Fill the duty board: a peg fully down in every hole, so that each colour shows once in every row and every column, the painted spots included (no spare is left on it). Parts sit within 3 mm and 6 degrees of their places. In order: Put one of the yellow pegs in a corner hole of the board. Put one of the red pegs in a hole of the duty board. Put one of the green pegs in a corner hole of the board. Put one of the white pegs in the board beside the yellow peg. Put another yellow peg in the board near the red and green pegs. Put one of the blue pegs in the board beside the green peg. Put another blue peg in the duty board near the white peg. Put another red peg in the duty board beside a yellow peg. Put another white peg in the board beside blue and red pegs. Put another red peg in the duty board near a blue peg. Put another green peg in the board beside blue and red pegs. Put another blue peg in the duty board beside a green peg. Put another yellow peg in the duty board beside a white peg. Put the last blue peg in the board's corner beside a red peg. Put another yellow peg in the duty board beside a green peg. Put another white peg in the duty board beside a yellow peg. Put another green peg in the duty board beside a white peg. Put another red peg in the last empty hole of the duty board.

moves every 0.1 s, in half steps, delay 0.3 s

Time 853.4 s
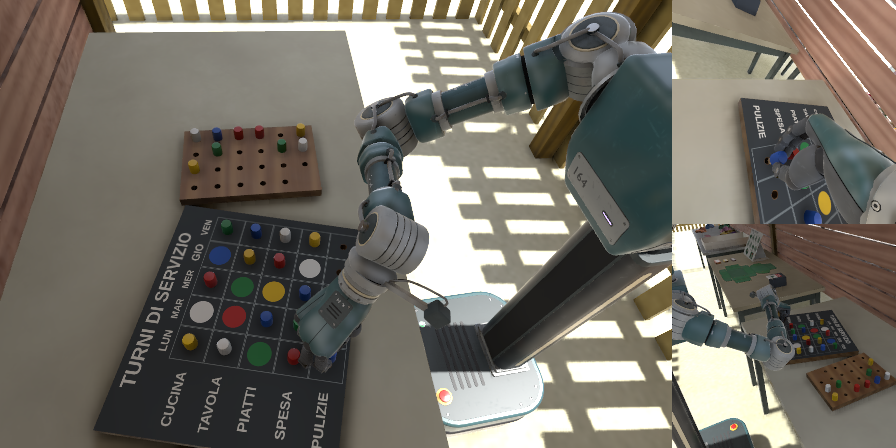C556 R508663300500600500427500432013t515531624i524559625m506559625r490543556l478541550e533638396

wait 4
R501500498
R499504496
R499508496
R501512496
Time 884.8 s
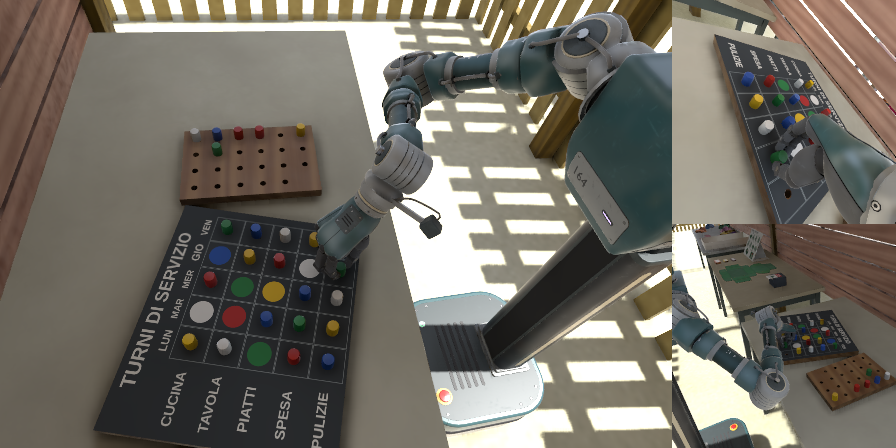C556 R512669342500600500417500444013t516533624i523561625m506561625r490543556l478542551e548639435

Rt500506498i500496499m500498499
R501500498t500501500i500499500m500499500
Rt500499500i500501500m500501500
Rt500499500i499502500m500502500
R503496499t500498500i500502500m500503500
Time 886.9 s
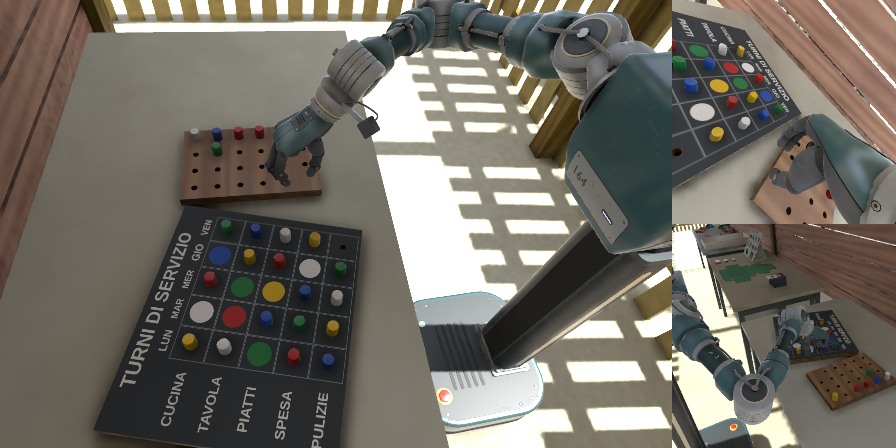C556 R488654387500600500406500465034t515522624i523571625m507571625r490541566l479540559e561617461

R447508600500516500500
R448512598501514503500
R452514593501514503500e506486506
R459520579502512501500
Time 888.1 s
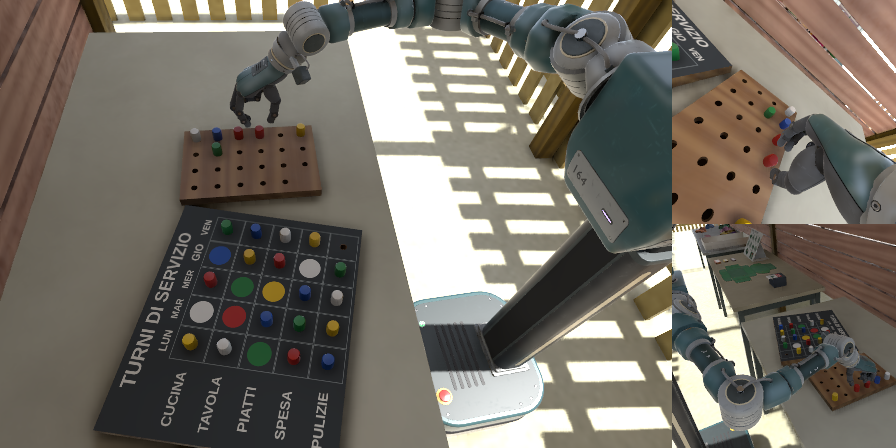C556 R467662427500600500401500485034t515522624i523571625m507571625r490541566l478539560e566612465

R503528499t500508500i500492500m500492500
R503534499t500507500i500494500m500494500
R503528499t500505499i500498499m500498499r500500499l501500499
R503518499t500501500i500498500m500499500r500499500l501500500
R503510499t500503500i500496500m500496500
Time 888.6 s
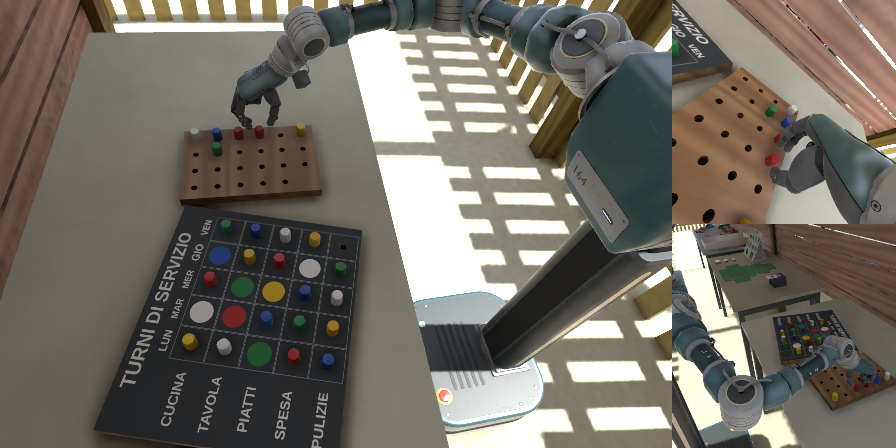C556 R467665427500600500401500485024t515527624i523566625m507566625r490541566l478539560e566613465

R503502499i500497501m500496501
Rt500504500i500496500m500496500
Rt500503499i500498499m500500499
Rt501508497i499496498m499497498r500501498l500501498
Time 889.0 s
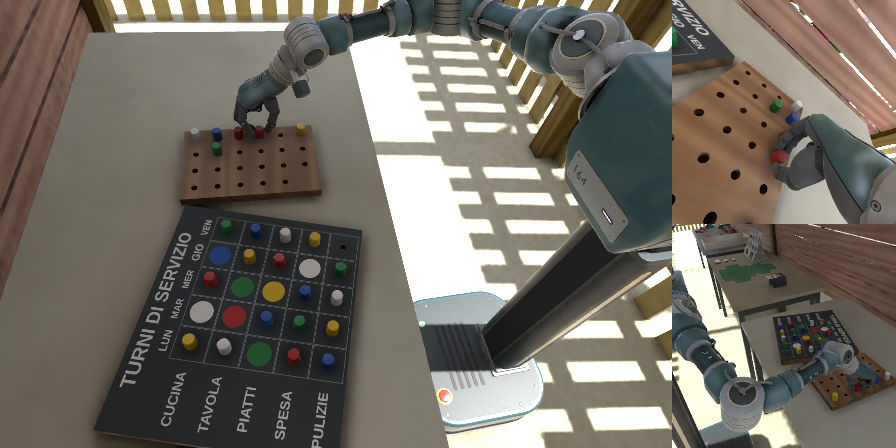C556 R467669427500600500401500485017t515531624i523562625m507563625r490540566l479539559e566614465

Rt501514495i499494497m499495497r500500497l500500497
Ri499493498r500500497
Rm500494498r500500497l501500497
Rr500500497
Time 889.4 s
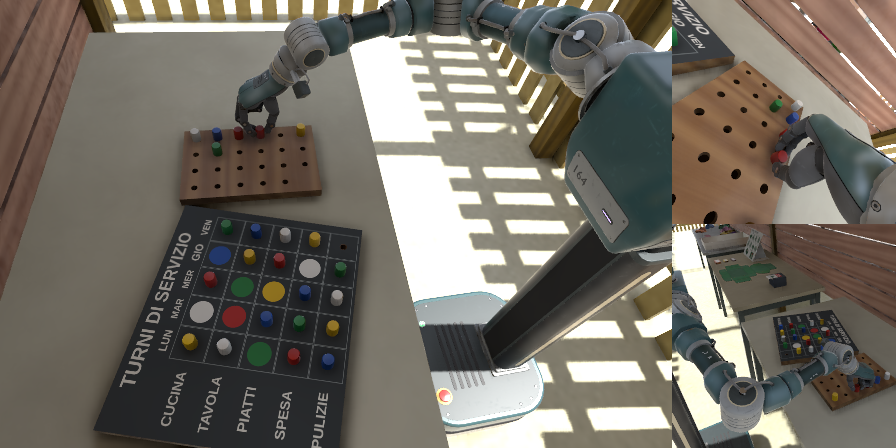C556 R467669427500600500401500485014t515533624i523562625m506561624r490540565l479539558e566614465

Ri499492498r500500497l501501498
R503496499r500500497l500500498
R503488499
R501478498m500495498r500501497l500500498
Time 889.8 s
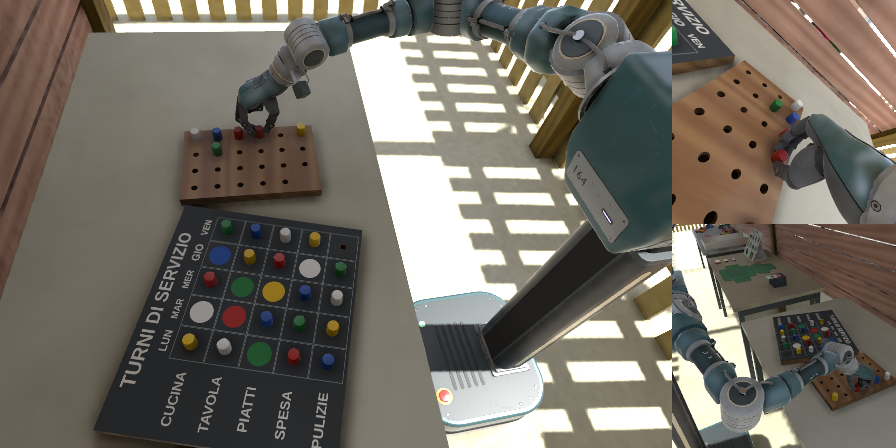C556 R467669427500600500401500485012t515534623i524561625m506561624r490540561l479540555e566614465

R501466498
R503452497
R506436494r499501499l500501499
R517428476499496502500
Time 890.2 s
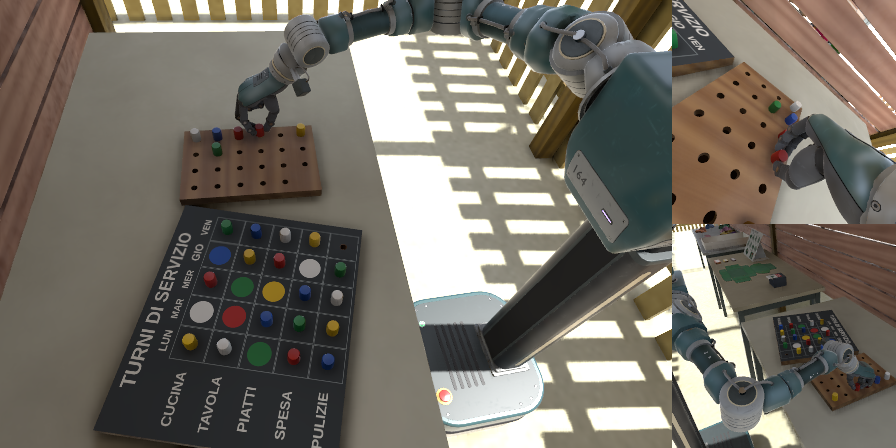C556 R467666427500600500401500485012t515533623i524561625m506561624r490540558l479540553e566613465

R533436450500492500500
R549450428500488500500r500502499l500501499
R557466416500488500500
R561480413500488500500
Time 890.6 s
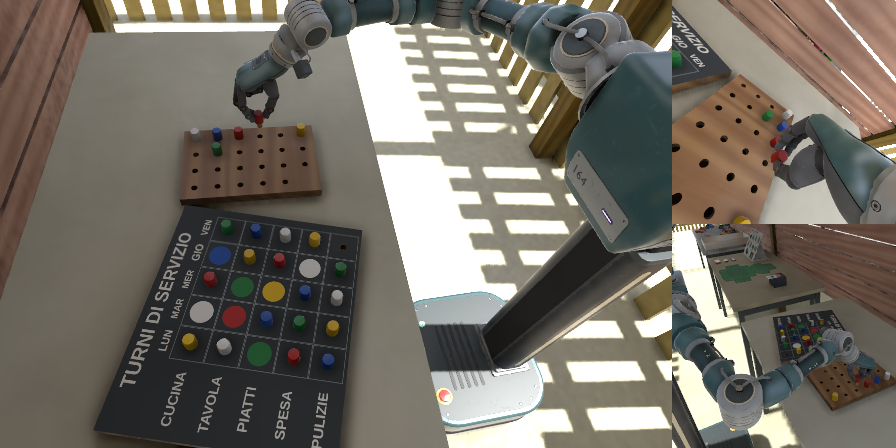C556 R469654424499600500401500483012t515533623i524561625m506561624r490541557l478541551e567609466

R561492411498488499500
R560498409499486497500
R560500409501486498500
R561500411500486500500e483514488
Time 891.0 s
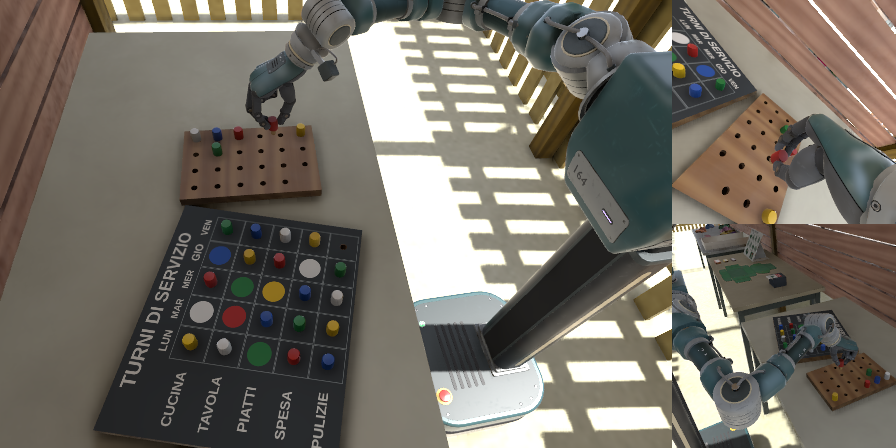C556 R481648406499600500403499474012t515533623i524561625m506561624r490543556l478542551e567609466

R561498411500486500500
R561500411498486499500
R561504411498488499500
R562508410500488500500
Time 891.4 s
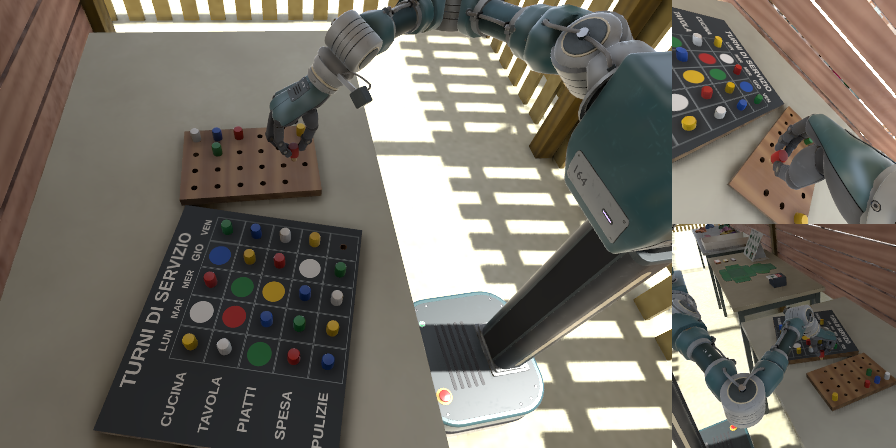C556 R493648388499600501406500465012t515533623i524561625m506561624r490543556l478542551e563613463

R563510406500486500500
R562520410500486500500
R556530420500488500500
R545542440500490500500
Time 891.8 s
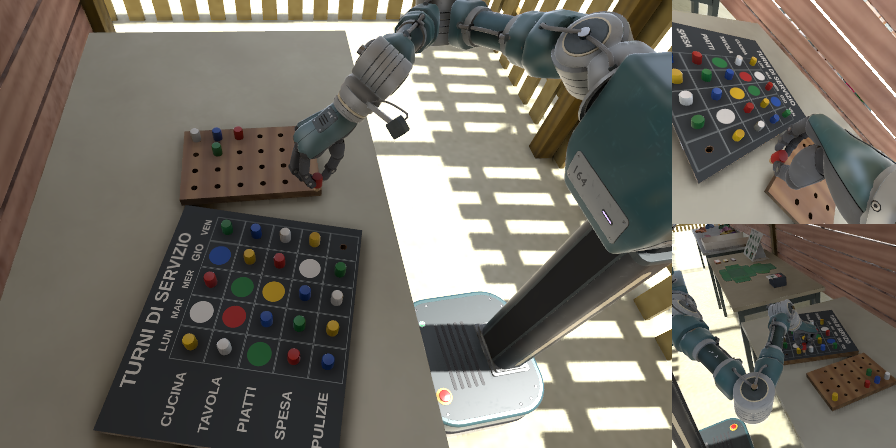C556 R505650370500600500410500457012t515533623i524561625m506561624r490543556l478542551e556621456

R529550459t501512497i498492497
R517546476498496499500
R508534490500498500500
R503518497
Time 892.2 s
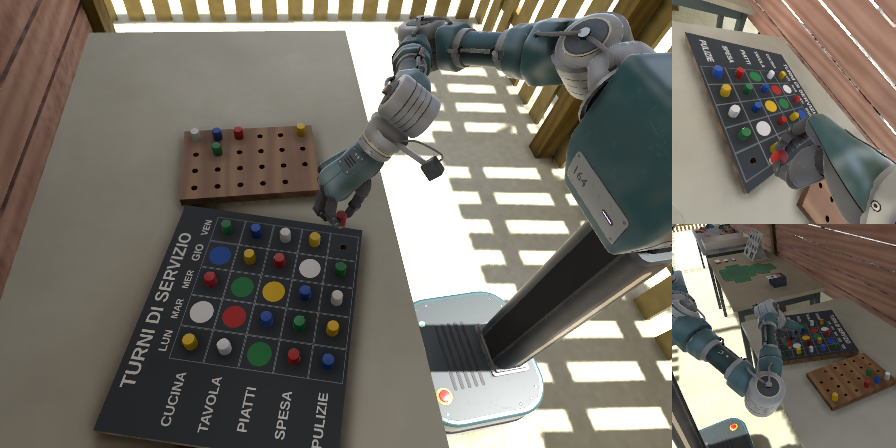C556 R513658357499600500413500451012t515533623i524561625m506561624r490543556l478542551e552630448

R503508499
hold
hold
hold
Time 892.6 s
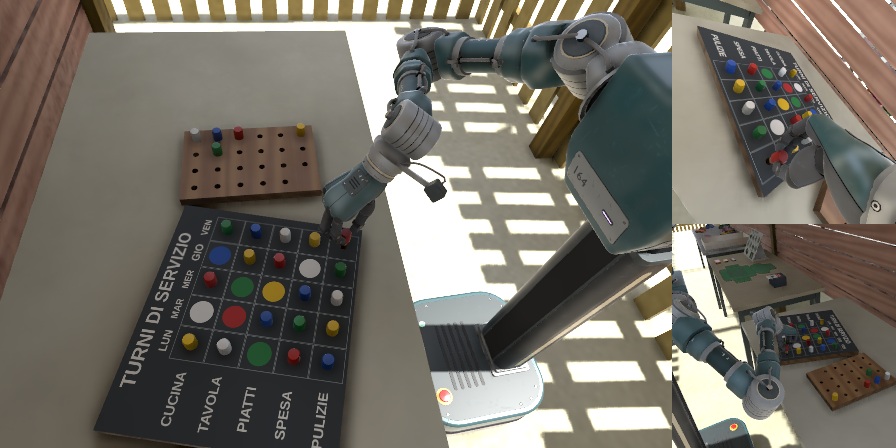C556 R514663356499600500413500450012t515533624i523561625m506561624r490543556l478542551e553632447

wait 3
R503500499
R503504497
R503508497
R503512497
R501512498e502496505
R501510498
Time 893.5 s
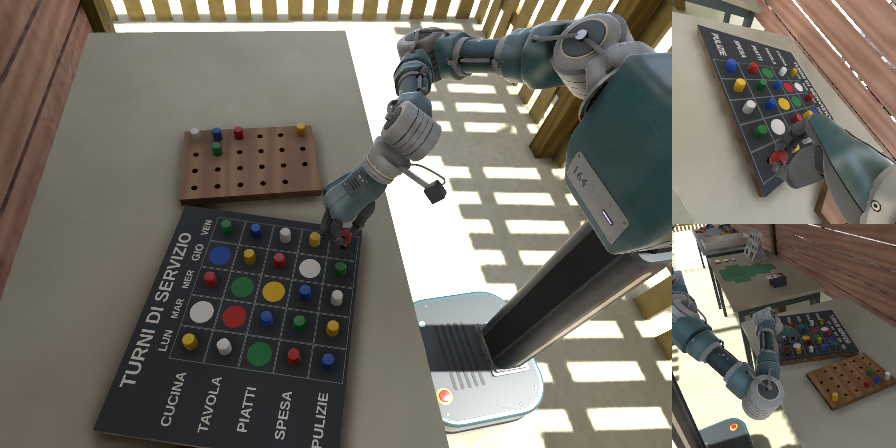C556 R514664355500600500413500450012t515533624i523561625m506561624r490543556l478542551e554633447

R503510499
R504512499
R503512499
R501510498
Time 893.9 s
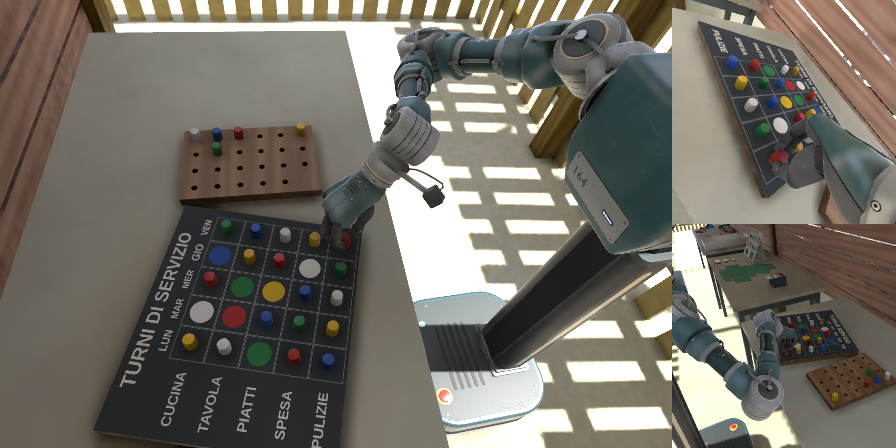C556 R514666355500600500413500450012t515533624i523560625m506561624r490543556l478542551e554633447

R503508497
hold
R503500499
hold
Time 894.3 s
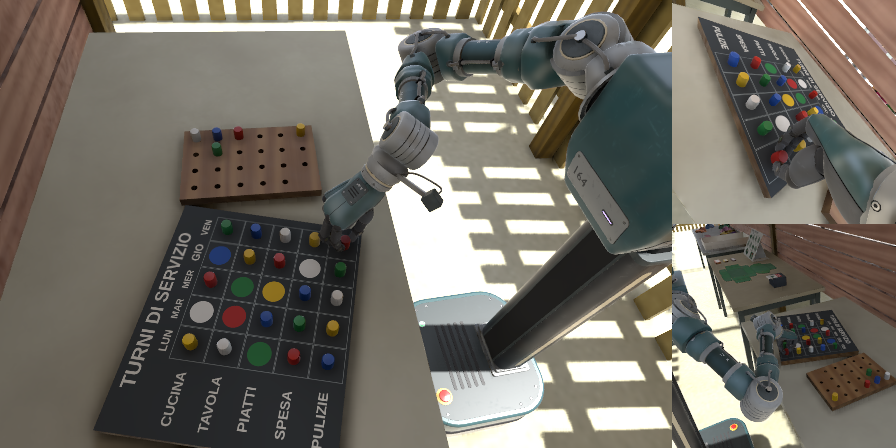C556 R514668355500600500413500450012t515533624i523561625m506561624r490543556l478542551e555633447

hold
R503500499t501508497i499495498m500498499
Rt500501500i500499500m500499500
R503502499t500499500i500501500m500501500
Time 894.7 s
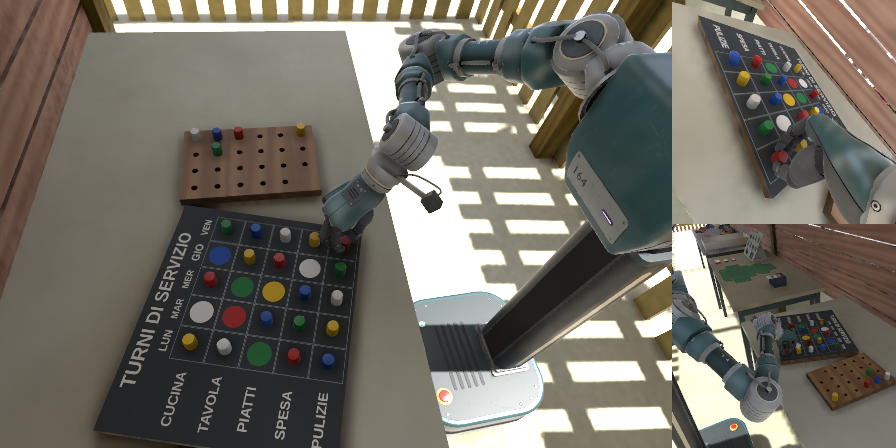C556 R514669355499600500413500450012t515533624i523561625m506561624r490543556l478542551e555634447

R503500499t500499500i500501500m500501500
R503496499t500498500i500502500m500502500
R503486499t500497500i500503500m500503500
R501466498t500493500i500508500m500508500r500499502l500499502
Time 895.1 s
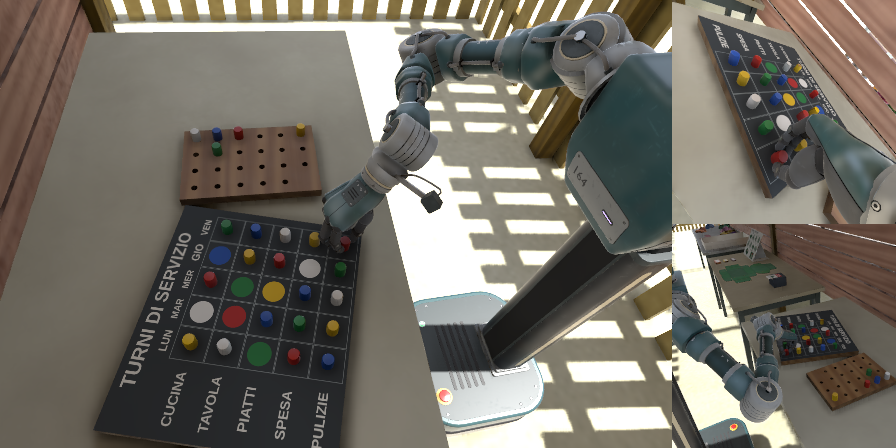C556 R514669355499600500413500450016t515531624i524562625m506562625r490543556l478542551e555634447

R501444498t500493500r500499504l500499503
R501422498i500505500r500497505l501498506
R501410498t500497500i500502500r500499506l500500504
R501412498m500501500r500500504l500500502
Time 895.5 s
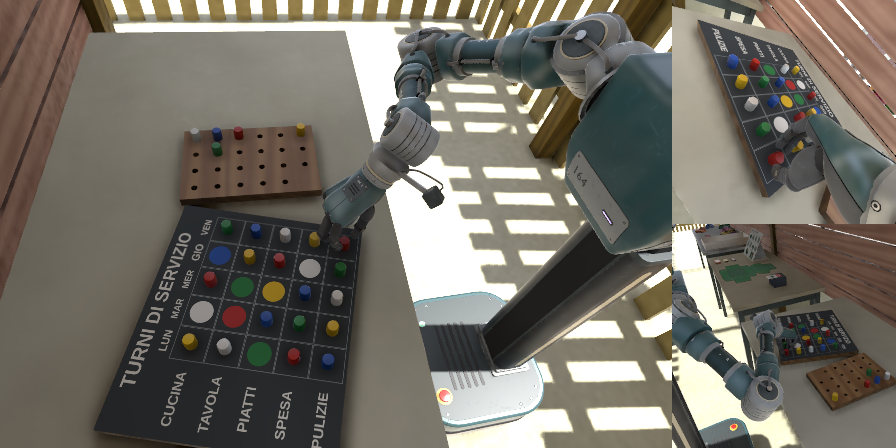C556 R514663355500600500413500450029t515525624i524569625m506569625r490542558l478541552e553632447

R503422499r500501503l500500502
R503444499r500500502
R503464497
R503484497r500499501l501500501
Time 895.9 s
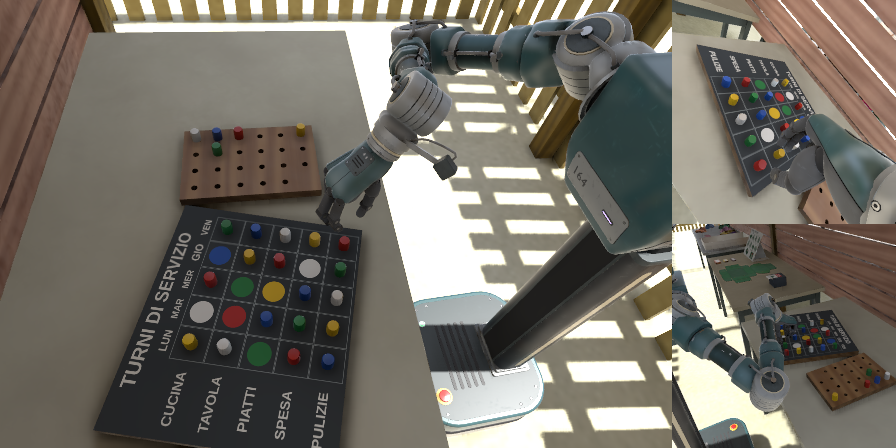C556 R514646355499600500413500450033t514523624i524571625m506571625r490541564l478540557e547626445

Rr500499501l501500501
hold
Rl500499501
hold
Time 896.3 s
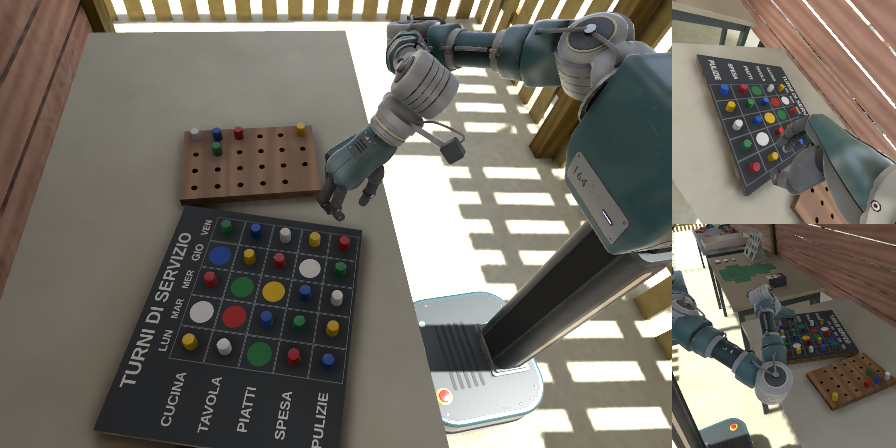C556 R514641355500600500413500450034t514522624i524571625m506571625r490540566l479539559e545625444

hold
hold
R501500498
hold
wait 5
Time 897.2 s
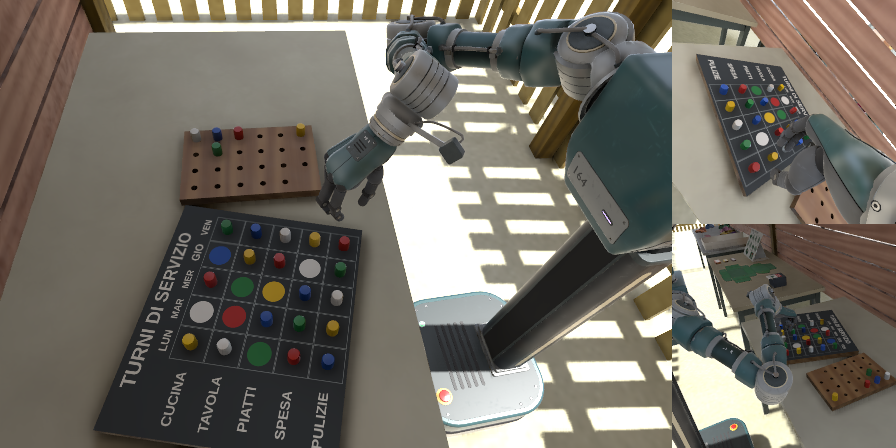C556 R514641355500600500413500450034t514522624i524571625m506571625r490540566l479539559e545625444

hold
hold
hold
hold
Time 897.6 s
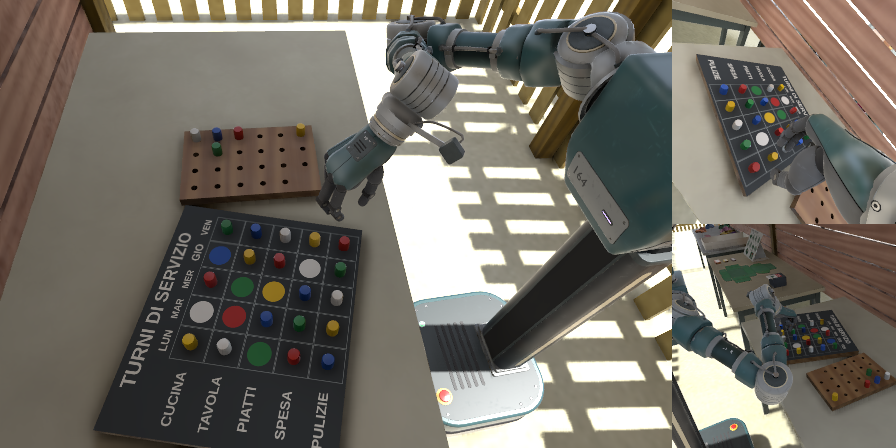C556 R514641355500600500413500450034t514522624i524571625m506571625r490540566l479539559e545625444

hold
hold
hold
hold
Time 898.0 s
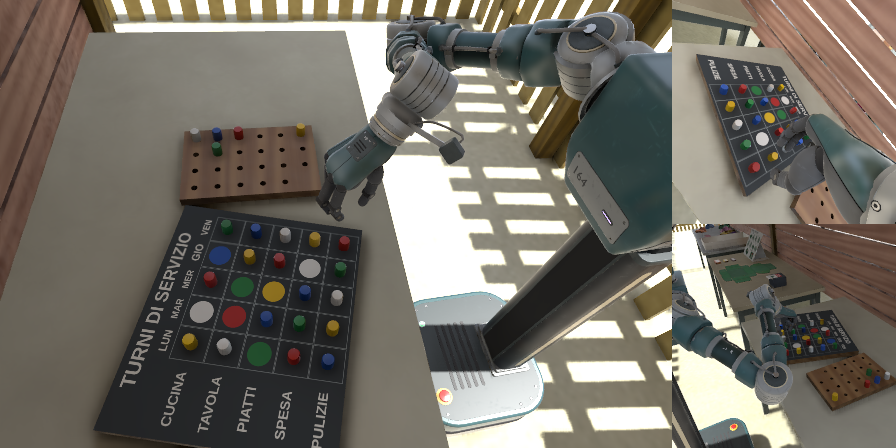C556 R514641355500600500413500450034t514522624i524571625m506571625r490540566l479539559e545625444

done
